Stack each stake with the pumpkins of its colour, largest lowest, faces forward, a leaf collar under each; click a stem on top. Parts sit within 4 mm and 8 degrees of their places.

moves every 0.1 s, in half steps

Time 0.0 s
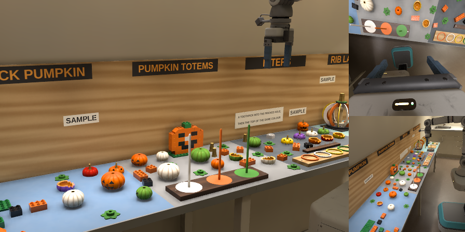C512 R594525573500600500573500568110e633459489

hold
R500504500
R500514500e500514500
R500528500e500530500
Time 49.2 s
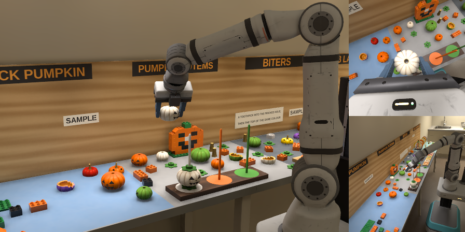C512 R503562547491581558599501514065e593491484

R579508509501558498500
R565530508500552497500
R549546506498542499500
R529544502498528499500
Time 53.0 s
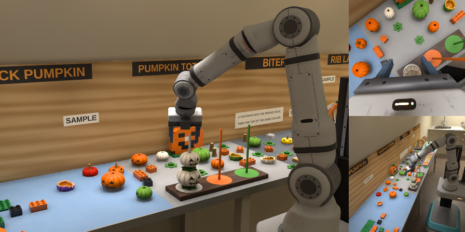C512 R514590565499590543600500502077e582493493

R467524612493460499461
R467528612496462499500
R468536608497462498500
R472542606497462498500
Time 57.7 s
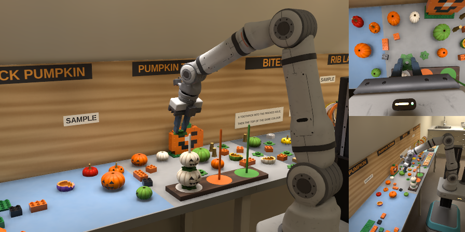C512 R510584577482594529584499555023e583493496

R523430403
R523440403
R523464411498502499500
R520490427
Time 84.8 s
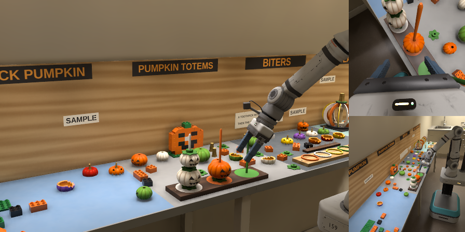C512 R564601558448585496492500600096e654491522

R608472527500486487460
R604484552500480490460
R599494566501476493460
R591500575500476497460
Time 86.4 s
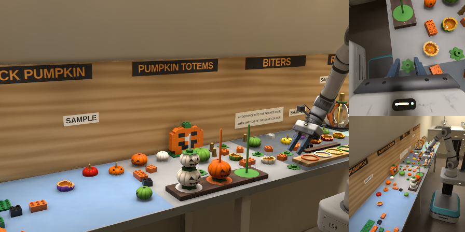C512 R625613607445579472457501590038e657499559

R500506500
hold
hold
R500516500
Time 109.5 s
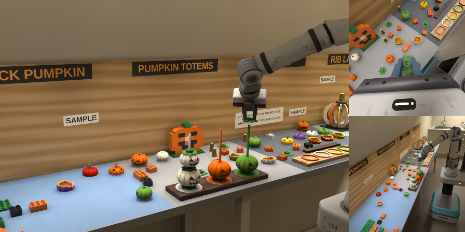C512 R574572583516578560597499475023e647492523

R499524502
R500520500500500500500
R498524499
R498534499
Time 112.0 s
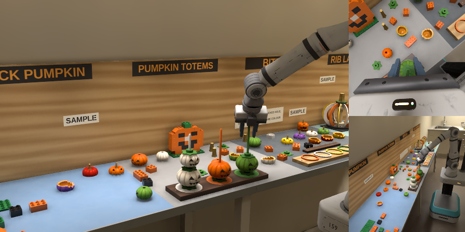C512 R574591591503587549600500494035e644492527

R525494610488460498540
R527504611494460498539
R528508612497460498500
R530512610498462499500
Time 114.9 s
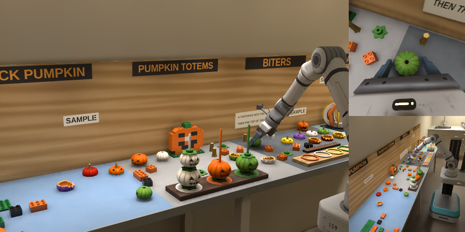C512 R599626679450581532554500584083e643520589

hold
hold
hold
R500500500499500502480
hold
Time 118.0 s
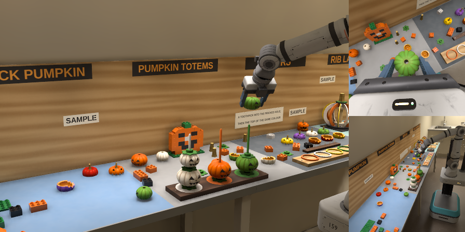C512 R577563596491580559599501513066e660491518

R473516405498540499500
R479536427498534499500
R488542457497522500500
R495534481
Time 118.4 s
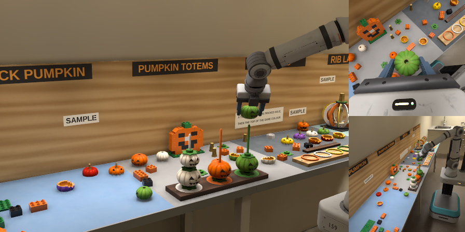C512 R573569584503580560600501493066e655491520

R499518494
hold
hold
R500500500
R502502501
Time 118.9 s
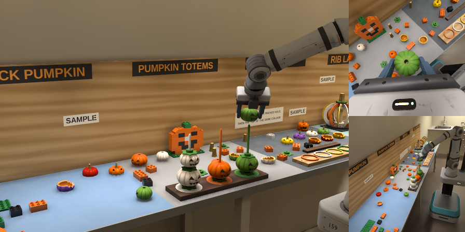C512 R573571583503581559600501493066e654491521

R502510501
R502518501
R500520500
R501520498
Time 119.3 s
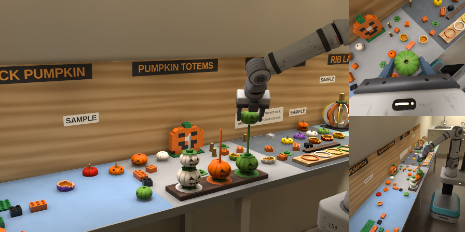C512 R573574583503581559600501493066e653491521

R501522498
R500528500
R500546500
R500566500
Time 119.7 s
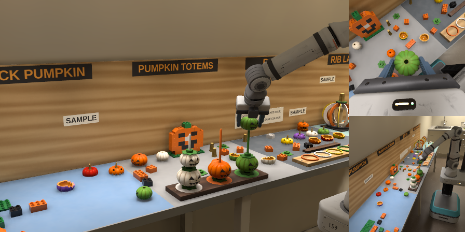C512 R573581583503581559600501493066e650491522

R500578500
R500578500
R501568498
R501554498
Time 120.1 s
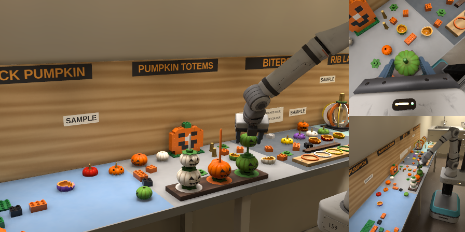C512 R573595583504581559600501493066e641493525

R500536500
R500520500500502500514
R500508500
R500502500500500500500
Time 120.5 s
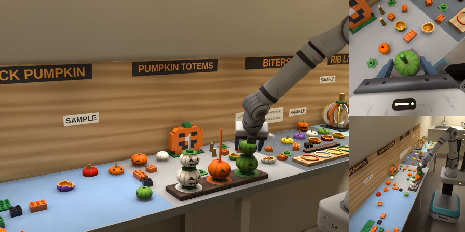C512 R573602583504581559600501492074e637493526

hold
hold
hold
R498480493
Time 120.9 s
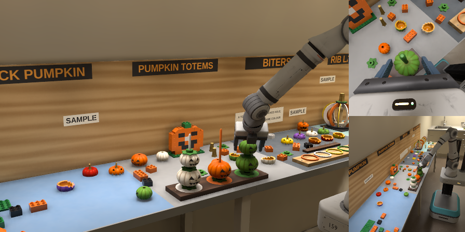C512 R573602583504581559600501492080e637493526

R497460490
R496440512500502500500
R494432546
R490444584501504498500
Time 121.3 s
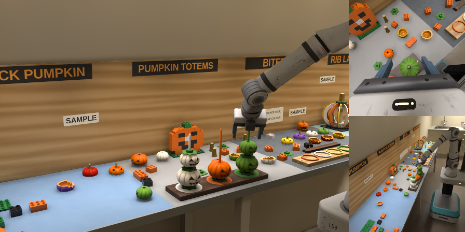C512 R572590588504581559600501491080e642492525

R488464605503504500460
R486488617503504500460
R488502618503504500460
R488514618503504500500
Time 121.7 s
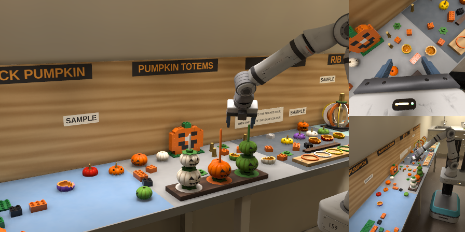C512 R570587609506580560599501488080e636494533

R488520618503504500500
R489522617503504500500
R489526617503504500463
R488528615
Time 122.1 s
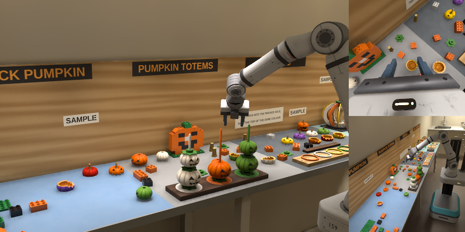C512 R568592637509579560599500485053e625500546

R488530615503502500500
R489532614503502500500
R490538612
R490546609502502501500
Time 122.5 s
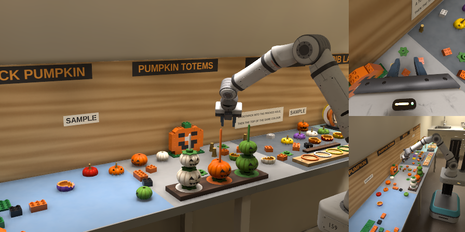C512 R566598657510579561599500484038e617510562

R490552602502504501500
R492558583
R494560559
R497548533
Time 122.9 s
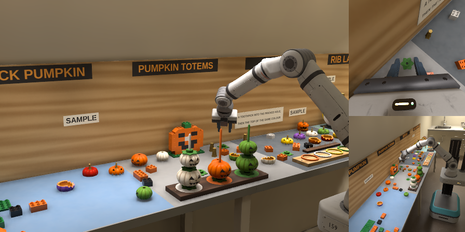C512 R564609675511579560598500482038e611522575

R496534515
R498516503
hold
hold
hold
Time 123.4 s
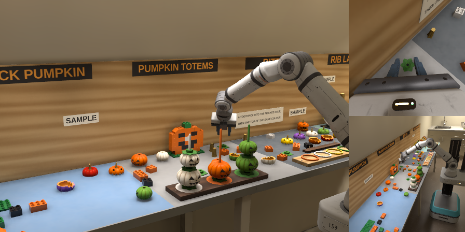C512 R564614677511579561598500482038e610525577

R500518500
R499536502501500498500
R499550502
R498552499
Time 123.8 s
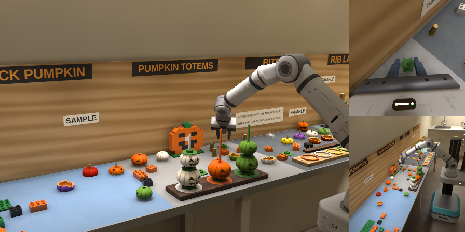C512 R564620677511578561598500482038e608527579

R501544498
R500532500
R500516500
hold
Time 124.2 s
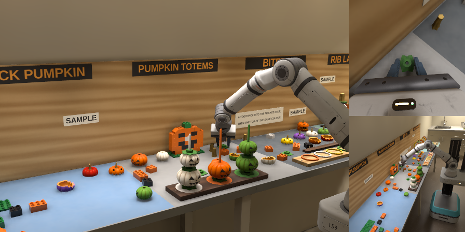C512 R564627677511578561598500482038e607530581

hold
hold
R500500500500500500482
hold
hold
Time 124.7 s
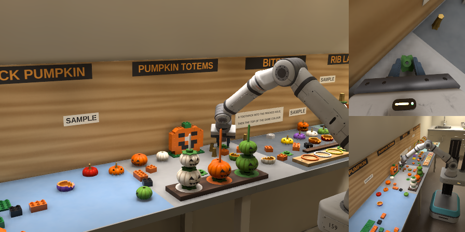C512 R564627677511578561598500482029e607530581

hold
hold
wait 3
R498476496500500500505
R497452488500496500500
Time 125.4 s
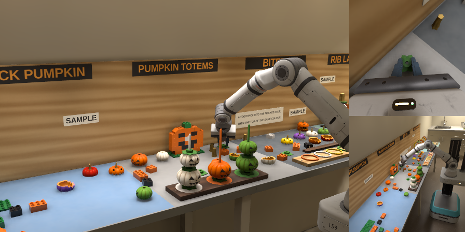C512 R564626677511578561598500482023e607530580

R493424464500490500500
R490412438500486500500
R485408419498482499500
R484416408498480499500
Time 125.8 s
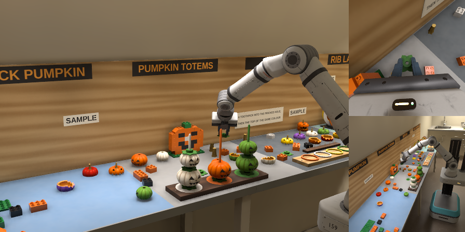C512 R562608665505578562600500492023e612517569

R482424404498478499500
R481430398500478500500
R481434395500478500500
R482438394498478499500
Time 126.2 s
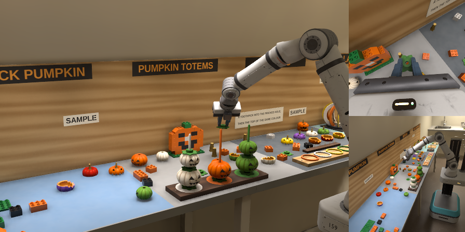C512 R558593645495578563600500508023e621504552

R482442391497476500500
R480446390497476500500
R480446387500476500500
R478448386500476500500
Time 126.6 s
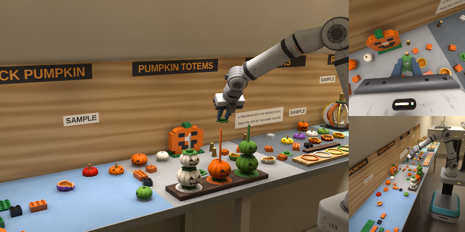C512 R554581622485578561597500525023e631496538

R480452384500476500500
R480456384498476499500
R480458384498478499500
R479460381497478500500
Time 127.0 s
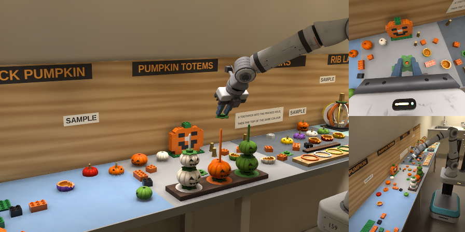C512 R550573600476578558592499539023e643492526

R478464380498478499500
R479474381500478500500
R482496394500484500500
R486518412499488502500
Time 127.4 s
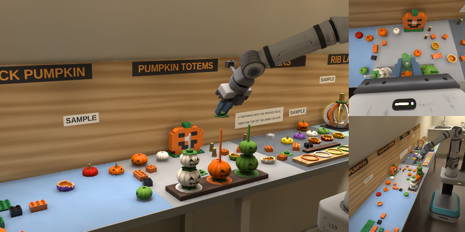C512 R546566576468578554585499552023e651491521

R490530446
R494528475
R498518493
hold
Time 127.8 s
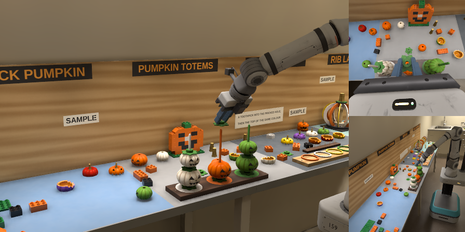C512 R544572566465578552583500555023e650491521

hold
hold
R502510501
R502520501
R500524500
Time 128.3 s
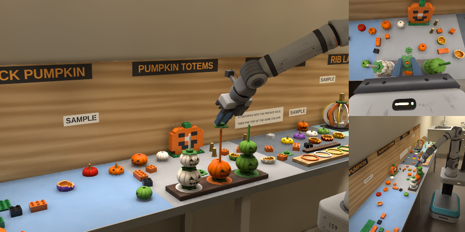C512 R545573566465578552583500555023e649491521

R500522500
R500524500
R500534500
R500556500
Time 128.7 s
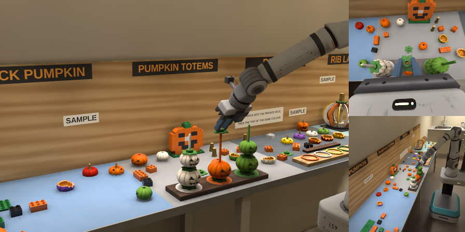C512 R545579566465578552583500555023e646492521

R500574500
R500584500
R500582500498498499500
R501574498
